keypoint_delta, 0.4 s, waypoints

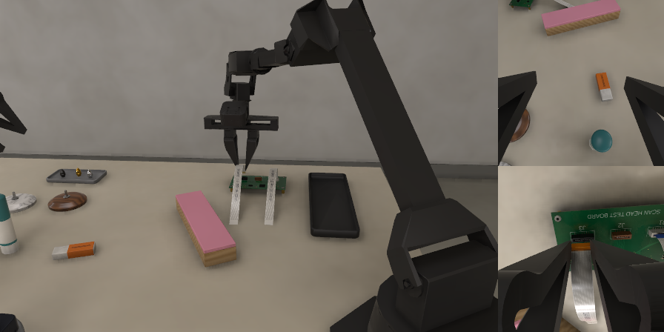R -22 319 790, -2 99 -13, 99 0 -13, 14. L -367 181 576, 78 62 7, 3 7 -100, 66. Camera 364, -1 38 93, 100 2 0

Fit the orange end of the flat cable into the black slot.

R501501500510501500490501502 L500500500500500500500500500
